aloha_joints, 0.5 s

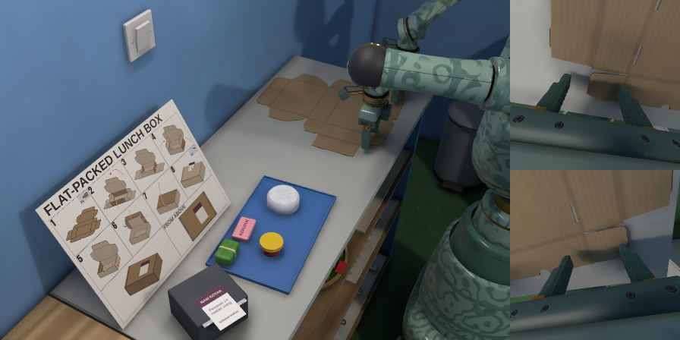R joints 91 43 -107 113 101 -82 95, 421 -169 33, 0 5 -100, 2 -100 -5, 70. L joints 105 23 -124 109 104 -66 106, 414 92 33, -1 -4 -100, 5 -100 4, 70. Torso joints 315. Base. Camera 60 1347 971, 38 -66 -64, -87 -50 0
[1.824, 0.402, -2.157, 1.900, 1.821, -1.154, 1.844, 0.64, 1.589, 0.748, -1.871, 1.973, 1.757, -1.427, 1.660, 0.64, 0.315, 0.000, 0.000, 0.000]

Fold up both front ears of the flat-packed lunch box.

[1.778, 0.330, -2.156, 1.843, 1.791, -1.131, 1.911, 0.64, 1.546, 0.772, -1.863, 1.906, 1.737, -1.398, 1.513, 0.64, 0.315, 0.000, 0.000, 0.000]
